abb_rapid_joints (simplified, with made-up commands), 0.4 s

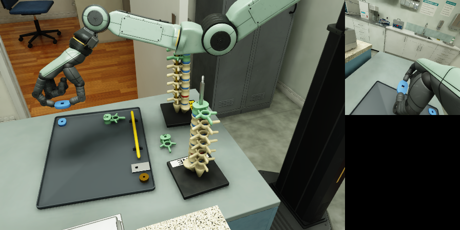R joints 16 46 59 23 -69 -4, 851 -98 230, 5 34 -94, 99 -12 1, 22, tips 23 27 129, 22 85 131, 8 52 81, -14 50 73. Torso joints 706. Base. Camera 766 610 686, -26 -75 -60, -95 32 0
MoveAbsJ [15.7,46.2,58.5,22.8,-69.2,-3.6], v10, fine, tool0;
g_MoveTo 22.4;
Set_thumb [22.5,27.1,129.0];
Set_index [22.4,84.7,130.5];
Set_middle [8.1,52.4,81.5];
Set_ring [-13.6,49.7,72.7];
Set_torso [706.1];
Set_base [0.0,0.0,0.0];

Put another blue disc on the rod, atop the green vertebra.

MoveAbsJ [15.7,46.0,58.2,22.9,-68.6,-3.9], v150, fine, tool0;
g_MoveTo 19.6;
Set_thumb [22.6,28.2,128.4];
Set_index [23.0,81.4,128.9];
Set_middle [8.1,52.4,81.8];
Set_ring [-13.6,49.8,72.6];
Set_torso [747.5];
